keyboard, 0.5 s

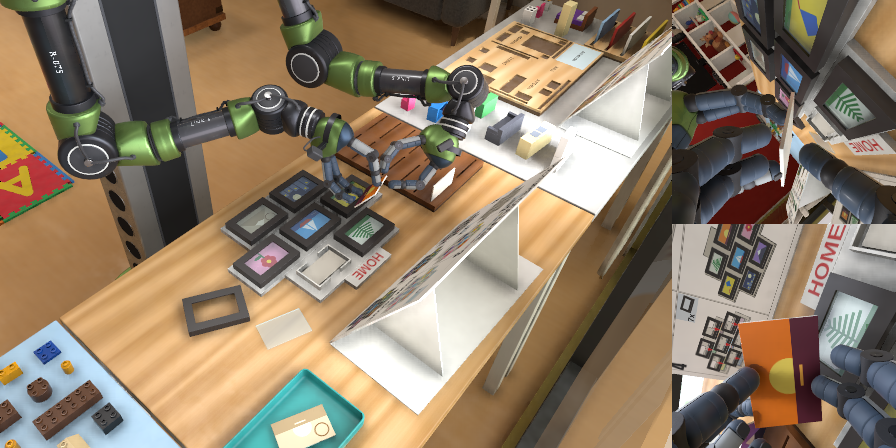R 82 723 829, 61 68 -41, -71 70 9, 41, tips 0 -26 146, 12 40 147, -12 26 149. L 136 723 863, -84 37 -40, 53 72 -45, 19, tips 0 19 145, 12 -17 147, -12 -17 146. Base. Camera 839, 2 71 71, 100 -4 0

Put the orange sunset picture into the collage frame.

R> a11 f7 s18 i6 e4 j6 x15 L> d16 r7 w8 k7 e12 l12 x1
